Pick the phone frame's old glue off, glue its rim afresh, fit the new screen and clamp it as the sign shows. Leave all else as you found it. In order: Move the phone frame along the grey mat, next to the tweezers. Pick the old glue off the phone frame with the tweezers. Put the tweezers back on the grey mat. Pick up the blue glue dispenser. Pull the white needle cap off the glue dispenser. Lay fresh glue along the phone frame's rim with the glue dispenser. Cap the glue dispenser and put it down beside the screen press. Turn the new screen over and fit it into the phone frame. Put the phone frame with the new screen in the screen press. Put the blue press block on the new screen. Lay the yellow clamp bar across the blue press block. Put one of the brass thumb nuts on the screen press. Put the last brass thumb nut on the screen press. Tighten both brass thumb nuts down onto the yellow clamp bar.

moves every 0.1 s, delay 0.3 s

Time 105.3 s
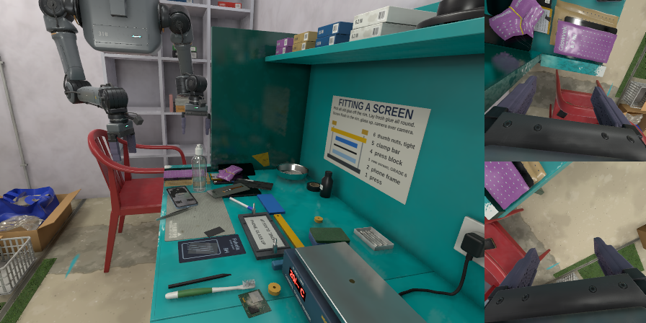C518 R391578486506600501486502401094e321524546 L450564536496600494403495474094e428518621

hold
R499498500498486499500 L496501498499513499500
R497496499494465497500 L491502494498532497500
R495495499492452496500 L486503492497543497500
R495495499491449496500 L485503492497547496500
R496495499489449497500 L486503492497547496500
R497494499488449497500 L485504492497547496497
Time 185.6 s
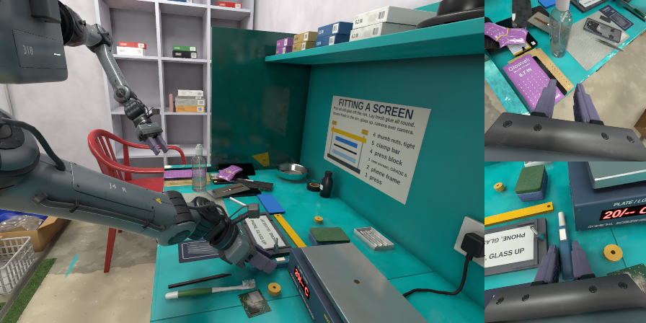C518 R522605377574564519524500403025e436520305 L423577502561568459444500417032e342468554

hold
hold
R490479498 L514501478490489505500
R479460496499499500500 L528503455479477510500
R472457497496493503500 L534503444475473511500
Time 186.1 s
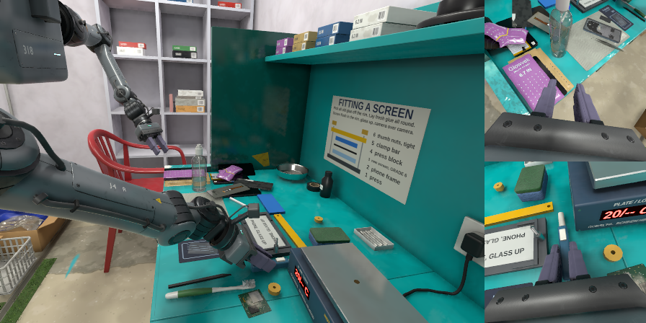C518 R522605377574564518524500403017e436520305 L423577502561568459444500417032e342468554

R465464508493485506500 L533502446475474511500
R455474523490474510500 L532502450475475511500
R448482532488465513500 L532502450474475511500
R445486533488460513500 L532502448474475512500
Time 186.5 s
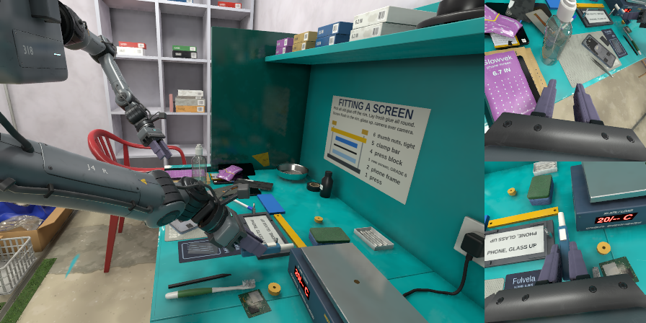C518 R514592376572566520528498404017e434513296 L432578486563566459470473409032e347481554

R444486532490459511500 L532503448474475512500
R443486532494458510500 L532503449473475511500e528551471
R446486530497459509500 L532503448473476511500
R466491518499474506500 L532502448473477511500
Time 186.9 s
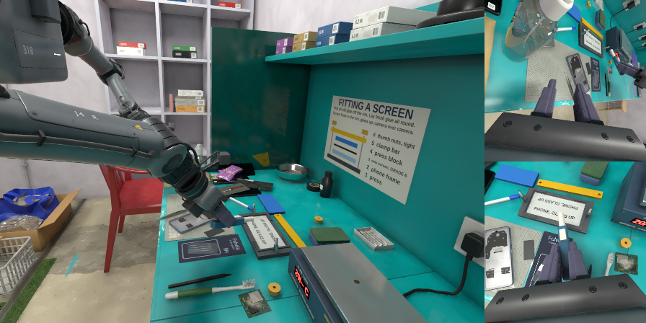C518 R493583389546581537570492429017e437504293 L445579463567562459511437423032e357505548

R488497506 L532502448472477511500
L532503449471477511500
L531505452473479510500
L527507464482486506500
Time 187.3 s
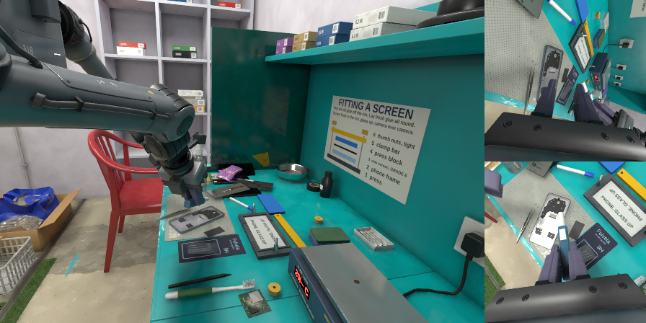C518 R473577401514586548597499474017e443502297 L459580439571558460546419464032e368527532

L522509478492494503500
L519511488
L518512493500500500500
L511508495
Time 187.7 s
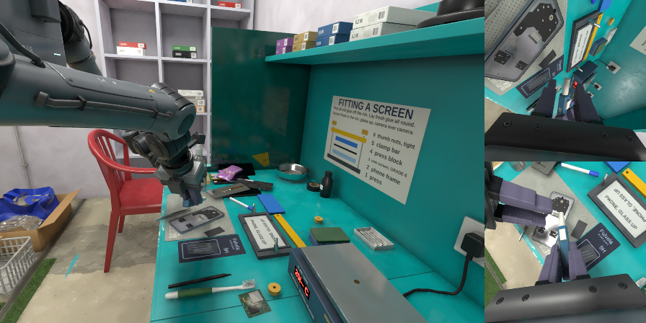C518 R472577401512587548597500475017e443502297 L472582419574554461562422511032e375542511

L503502498
hold
hold
hold
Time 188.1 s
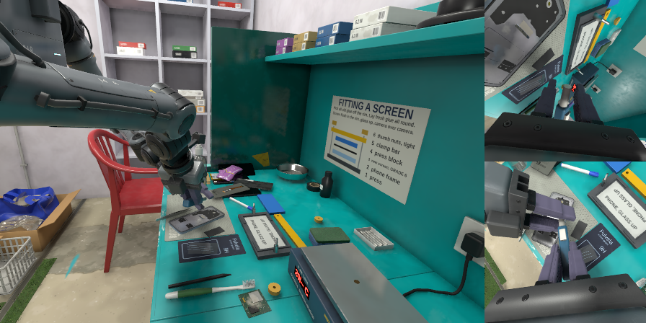C518 R472577401513587549597500475017e443502297 L479587414574554461563423513032e380545504

hold
L500500500500500500468
hold
hold
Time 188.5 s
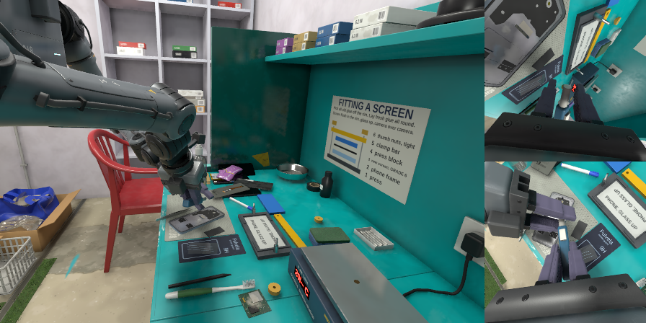C518 R472577401512587549597500475017e443502297 L479587414574554461563423513032e380544504

hold
hold
hold
hold
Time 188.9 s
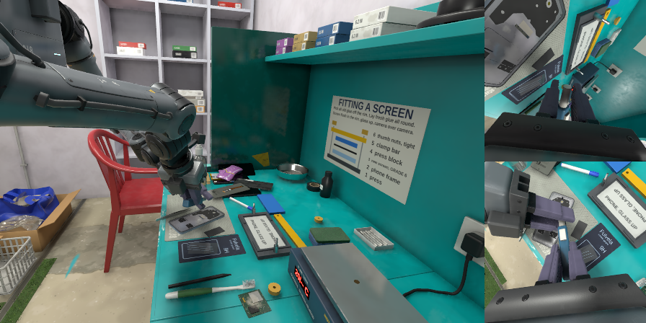C518 R472577401512587549597500475017e443502297 L479587414574554461563423513017e380544504

hold
L501502505
L502504511
L504508522
L506511531503500499500
L503503523513510495500
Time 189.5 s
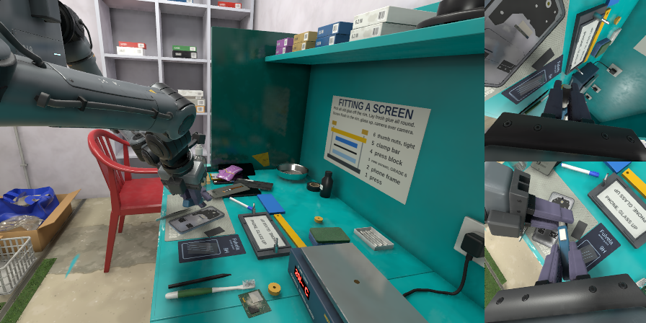C518 R472577401512586549597500475017e443502297 L479587415574554460563423513015e380544504

R498501500 L499494514524518491500
R489505500497498500500 L485493505530523488500
R477511499495496501500 L470497500531525486500
R471514499494495501500 L462500498531526485500
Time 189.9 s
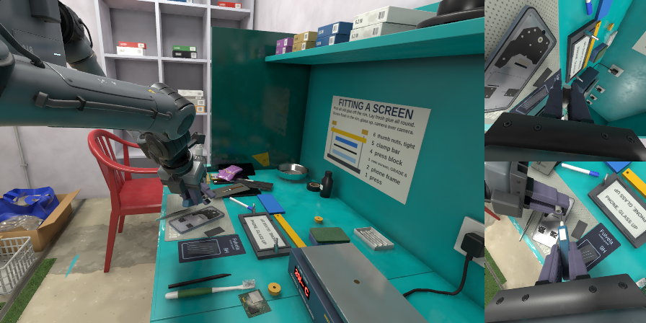C518 R472577401512586549597500475017e443502297 L481589425574555461559419496015e380541511

R471514499493495501500 L462501498531527485500
R473513499493496501500 L466500497531527485500
R474513500494496501500 L468501495529525486500
R476514499495496501500 L472505487520518490500
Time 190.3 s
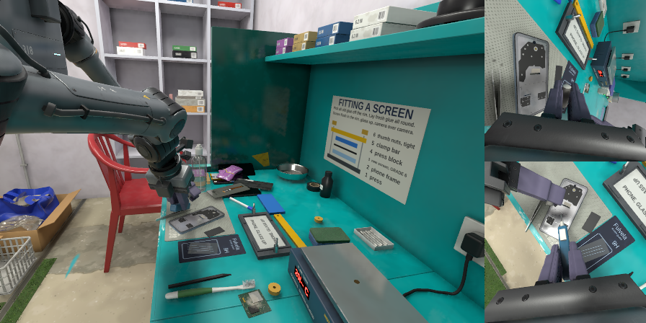C518 R462582401509590543598499481017e443504299 L468587425571557459528424441015e382534520

R480514498495497501500 L478508478510510494500
R489514498 L490509470504504497500e507514480
R497513499 L500509470501501499500
R501508499 L503506481
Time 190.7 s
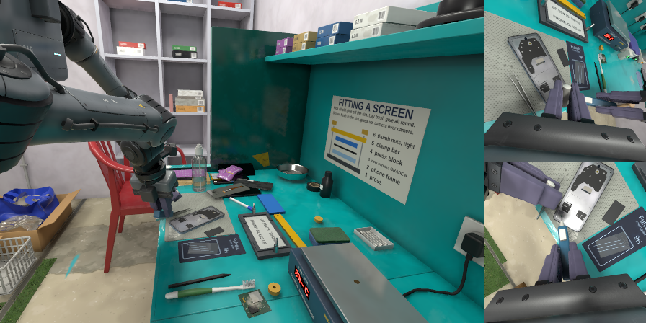C518 R451588401505594535599500487017e444507303 L455588422569559458492448415015e381531524

hold
hold
L500500501
hold
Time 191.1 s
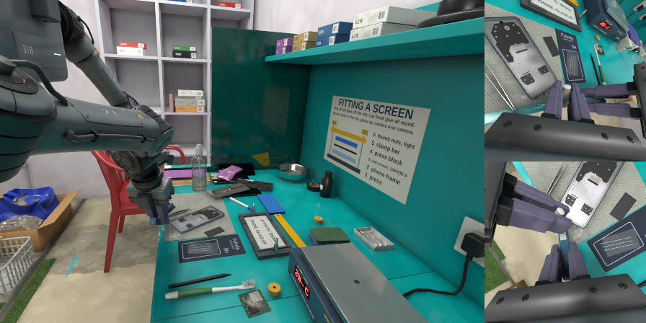C518 R450593400505594533599499488017e444510304 L453592411569559457489450414015e384537516

hold
L501499499
R501499501
L501500500
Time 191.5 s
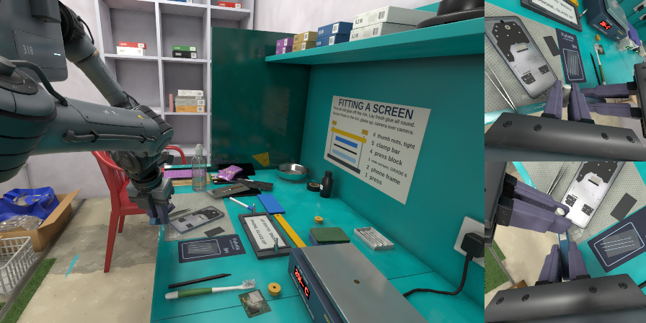C518 R450593401505594534599500488017e444510304 L453592412569559457489450414015e384537516

hold
hold
hold
R499501500 L500501500
